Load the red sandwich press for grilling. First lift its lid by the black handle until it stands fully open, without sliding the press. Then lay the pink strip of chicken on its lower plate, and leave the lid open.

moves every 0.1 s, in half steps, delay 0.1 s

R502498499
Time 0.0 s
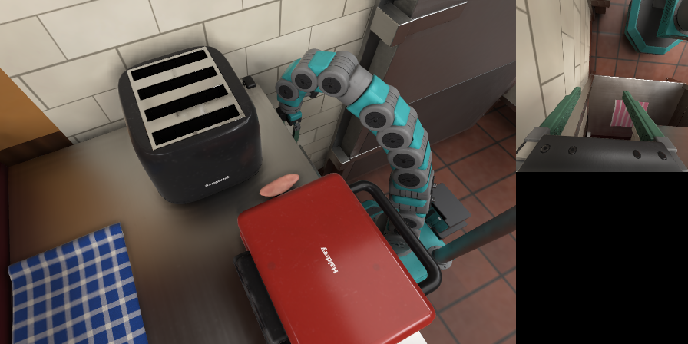C560 R521703405500600500542500409080e573638377

R502494499
R500482500e500482500
R500466500e500464500
R502454499e500456500
R502446499e500458500
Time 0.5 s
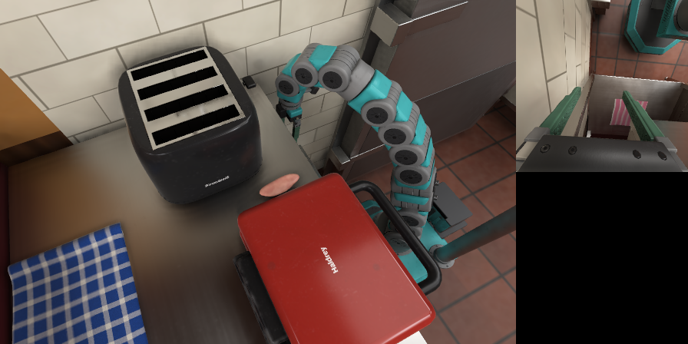C560 R521698405500600500542500409080e573634377

R502450499e500458500
R502456499e500458500
R502458499e500458500
R502458499e500458500
R502462499e502460499
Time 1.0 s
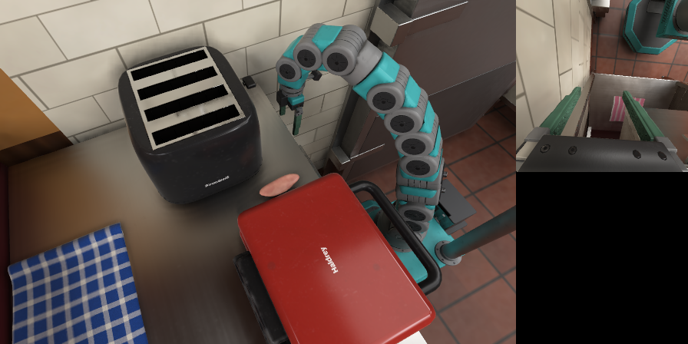C560 R521685405500600500542500409080e573622377

R500476500e503466500
Re501484502
R502498499
hold
hold
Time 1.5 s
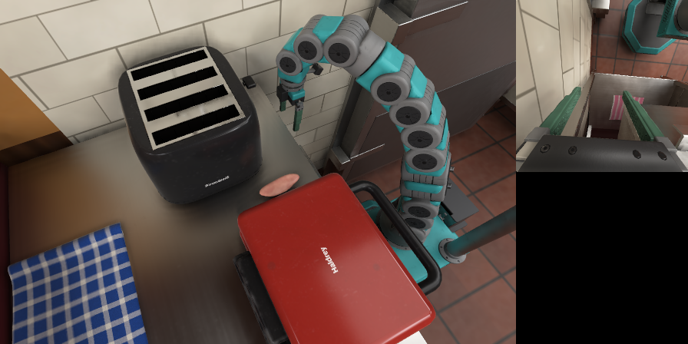C560 R521681405500600500542500409080e573616377

hold
R511488492501496504472
R521478482500490507500
R532466469500482510500
R539460459501478514500
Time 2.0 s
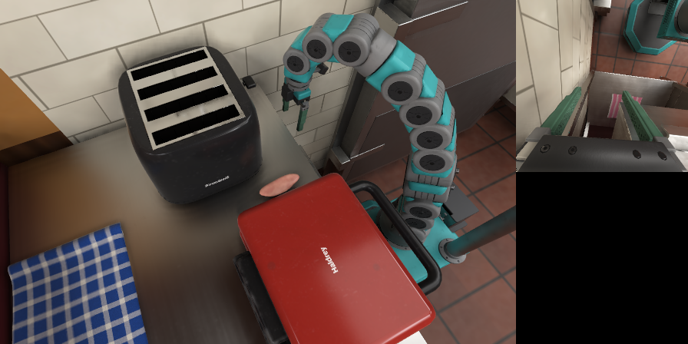C560 R524678402496600500546502411074e578614375

R545452450502474516500
R543450444501472519500
R541448441500472520500
R541452438501472519500
R537454439501472519500
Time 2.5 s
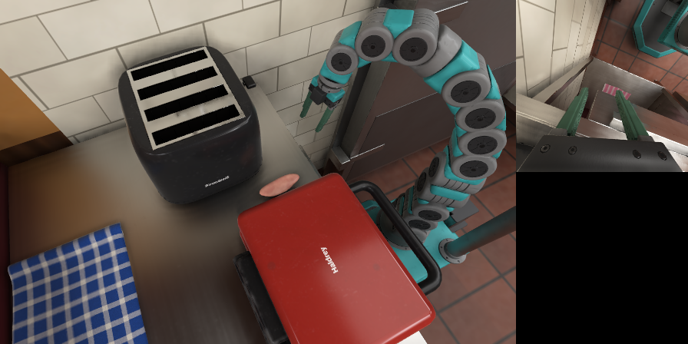C560 R536665387479598499566513426052e603607366

R536452437500470520500
R533454437500470520500e576496482
R531456438500472520500
R531458438500472520500
R533456439500472520500
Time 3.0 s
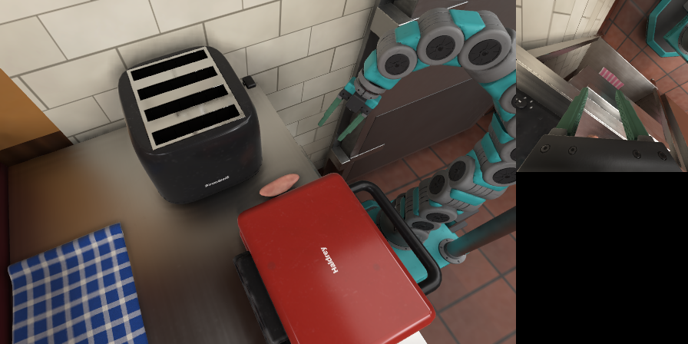C560 R545653369461592492580530447052e626605360

R533460439500472520500
R534462441500472520500
R532464442500472520500
R532464442498474521500
R535466443499474523500
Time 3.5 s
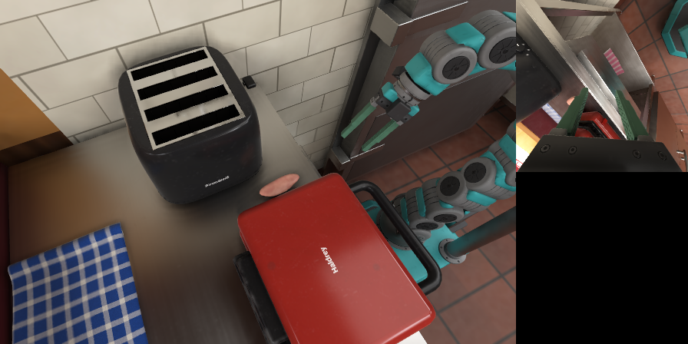C560 R556641351445581479583549471052e649608361

R538468443499474523500e562520507
R539470445500474524500
R537476446500476524500
R540478446499476526500
R538480447499476526500
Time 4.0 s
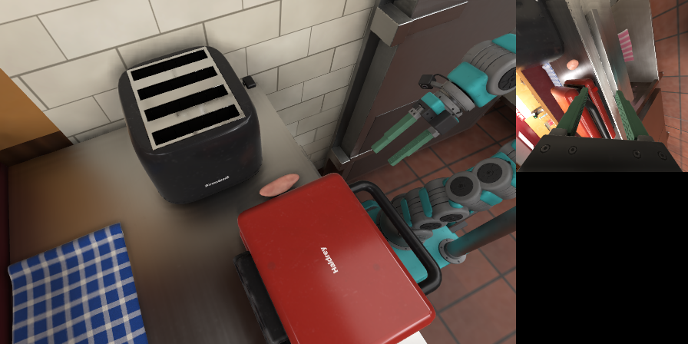C560 R566634336435568467574566489052e663614362

R536484447500478527500
R532492449499478526500
R531490450500478527500
R526496451500478527500e535538521
R522498455500480527500
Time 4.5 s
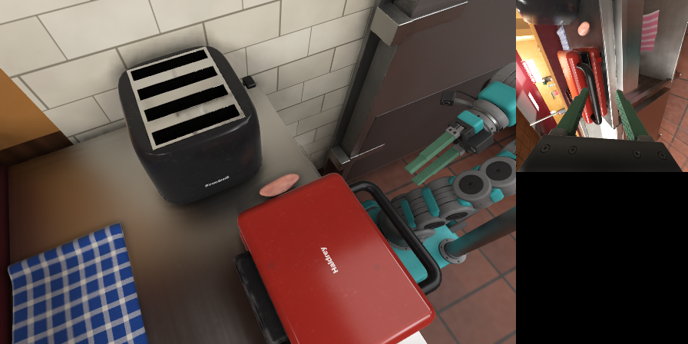C560 R576631322428550453555583504052e677623368

R513498461501480529500
R505498466500482527500
R500500473501484522500
R496498481503490518500
R495498486501494512500
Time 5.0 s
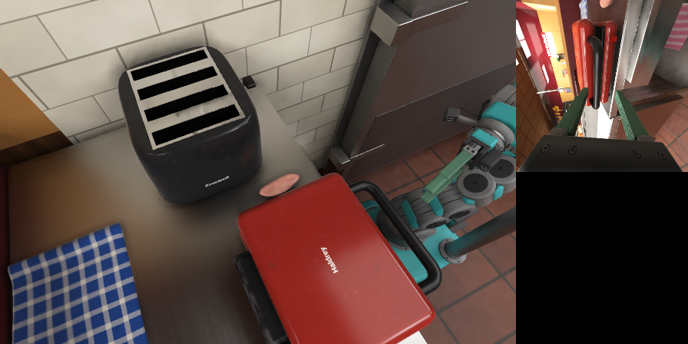C560 R579630312426533441532594512052e680632376

R497502492499496506500
hold
hold
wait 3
R494500502
hold
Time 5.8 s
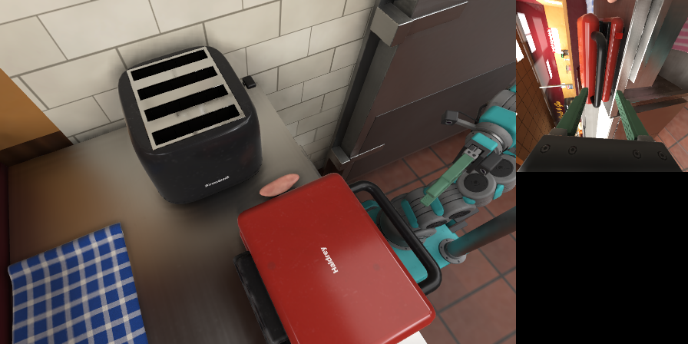C560 R579630310426530439528595513052e679634378

hold
R497500502
hold
R494500499500500500483
R481502491
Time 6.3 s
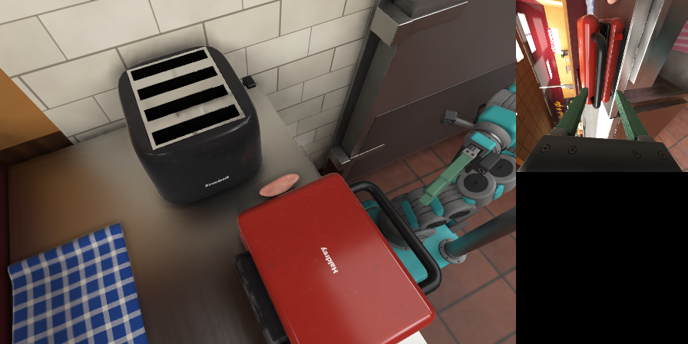C560 R578630311426530439528595513052e679634379

R467506482
R449512470
R440516462
R445516461500500500500
R457514467
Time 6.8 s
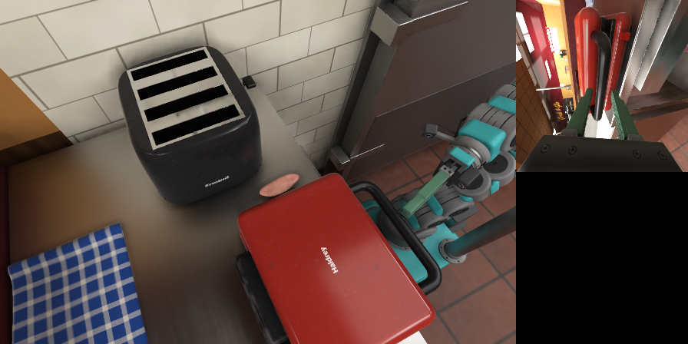C560 R567633303427530439528595514035e670629374

R465512476
R474510482
R486506491
hold
hold
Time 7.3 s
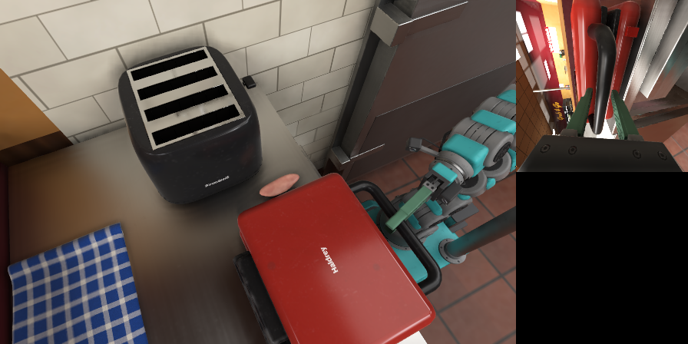C560 R560636298427530439528595514035e662625371

hold
hold
R499500498500498500497
R499498498497498500496
hold
R498494501
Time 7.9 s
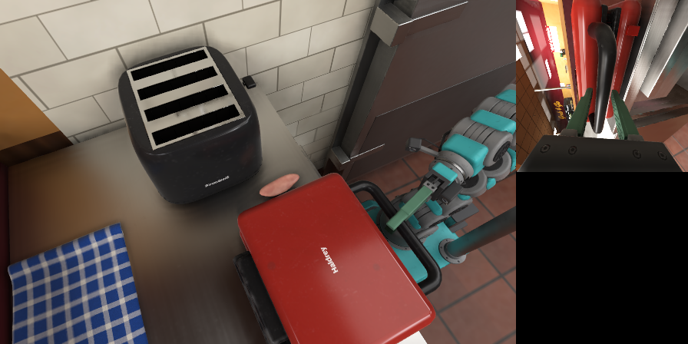C560 R560636297427530438528595513034e662626371

R496478501500500500497
R492458499e501482484
R488436497500500503497e495474479
R483422493498502504500e485468483
R476416490498502504497e476464480
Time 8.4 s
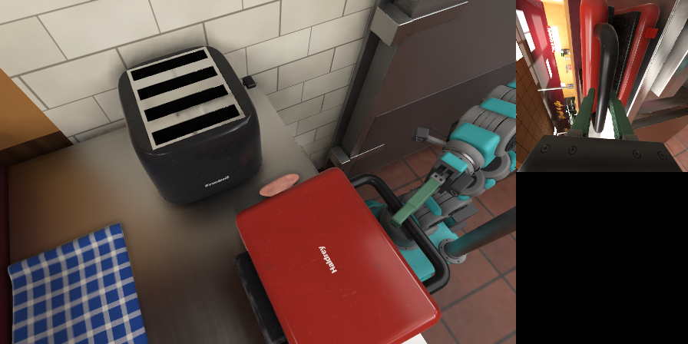C560 R559625297427529439527595513027e661622369

R469410488496500505500e469464478
R464410484496500505497e462464475
R458414483496500505500e456466473
R454416481496500508500e451468474
R449418478494500509500e447470472
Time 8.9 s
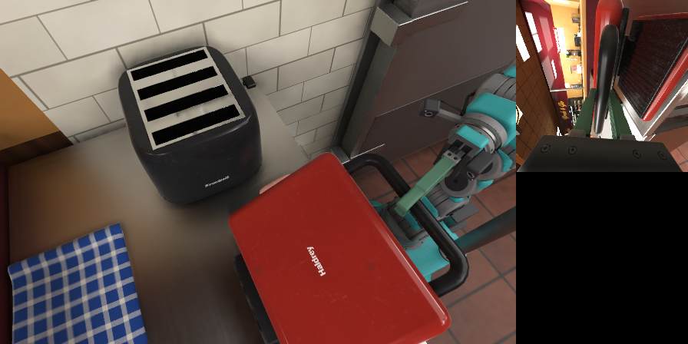C560 R549599293425525439523597511022e649609360

R445424476494500509500
R441430473494500509500
R436432473494500509500
R432436471494502509500
R428442468495502511500
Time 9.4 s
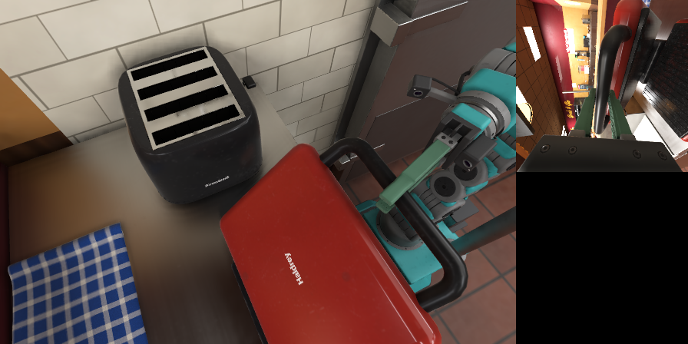C560 R535581286424519438518598508022e635603353

R428446468495500511500
R425452465494500512500
R423458465494502512500
R423464465494502512500
R419470463494500512500
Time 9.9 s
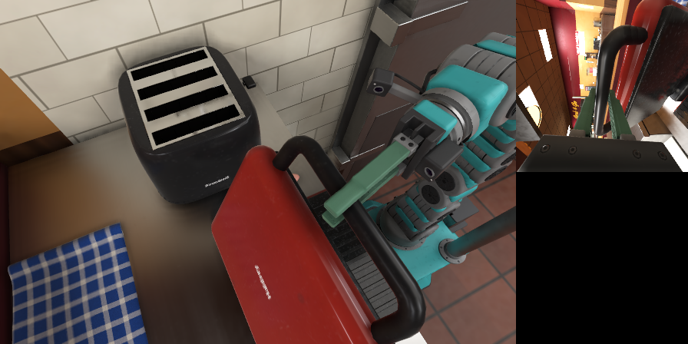C560 R513567275422509438508600504022e608601339

R419476463494500512500
R419482463492500513500
R423488465493500515500
R429494467495500511500
R444498474496502508500
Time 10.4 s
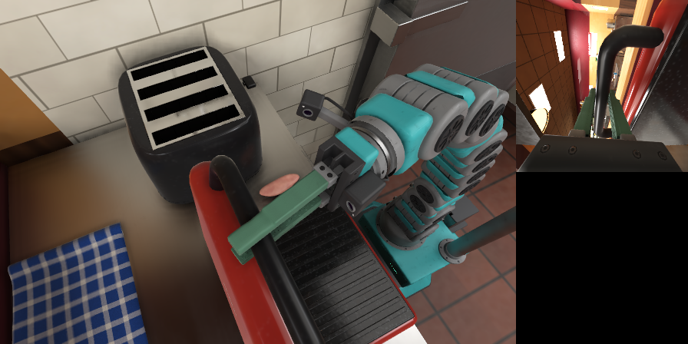C560 R492562266421498438498600499022e589604331

R459500481496502508500
R471502487496500508500
R475502489497500507500
R475504489498500504500
R479504491498500504500
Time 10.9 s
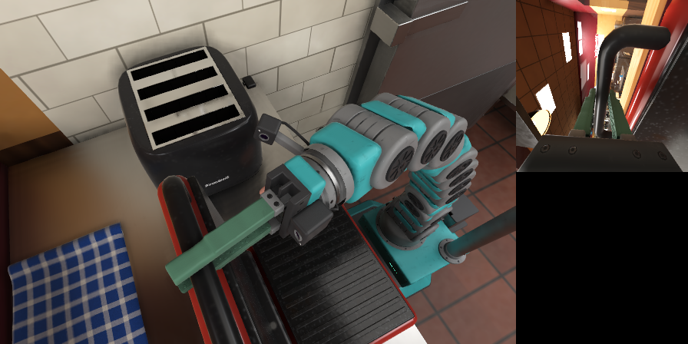C560 R480563260421491439492600495022e576609324

R490502497
hold
hold
R505500504500500500520
R505500504
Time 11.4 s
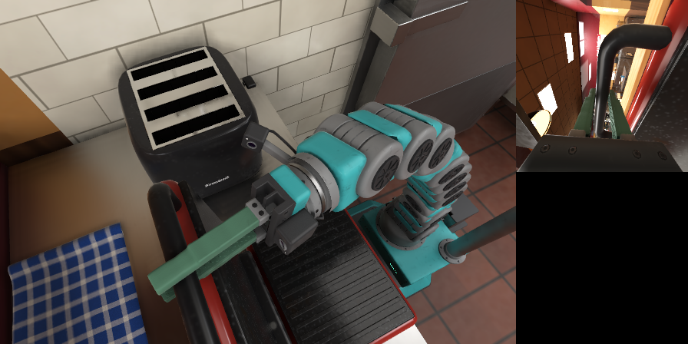C560 R478563259421489439490599495022e575610323

R506500505
R507500507
R517500517
R533504528502500499500
R552504544504498499500
